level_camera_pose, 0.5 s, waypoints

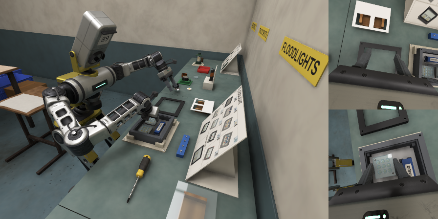R -47 516 782, 19 82 54, 94 0 -33, 55. L 72 421 1003, 53 82 -23, -40 0 -92, 64. Base. Camera 566, 2 50 86, 100 -4 0
R488629446519582554594500467055 L518605501553582477460500408064 B500500500

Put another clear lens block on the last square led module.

R488629446519582554594500467070 L518605501553582477461500408064
